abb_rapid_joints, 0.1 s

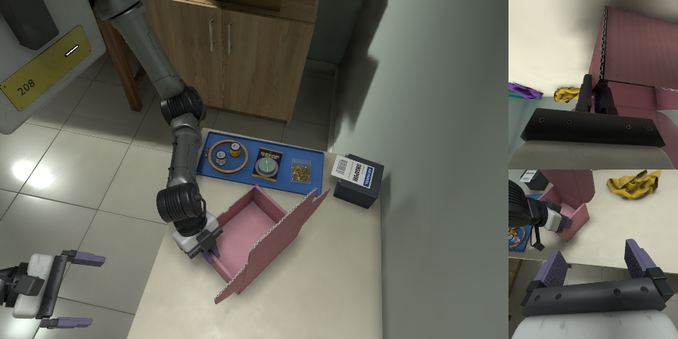R joints -2 91 -38 142 -14 -29 -93, 369 -307 228, 77 39 -50, 45 -89 0, 94. L joints 32 -3 -57 87 7 -83 39, 501 -117 84, 47 -17 -87, 35 94 0, 9. Torso joints 417. Base. Camera 650 -309 856, -17 50 -85, 90 42 7
T_ROB_R: MoveAbsJ [-1.9,91.4,-38.3,142.3,-14.5,-29.2,-93.0], vmax, fine, tool0;
T_ROB_R: g_MoveTo 94.0;
T_ROB_L: MoveAbsJ [32.2,-3.4,-57.0,86.6,6.8,-83.3,39.0], vmax, fine, tool0;
T_ROB_L: g_MoveTo 9.3;
Set_torso [417.5];
Set_base [0.0,0.0,0.0];

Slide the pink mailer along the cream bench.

T_ROB_R: MoveAbsJ [-1.9,91.5,-38.3,142.2,-14.5,-29.1,-92.9], vmax, fine, tool0;
T_ROB_L: MoveAbsJ [33.0,-8.8,-55.1,79.4,0.0,-85.2,48.1], vmax, fine, tool0;
T_ROB_L: g_MoveTo 6.7;
Set_base [-0.1,-0.1,0.0];
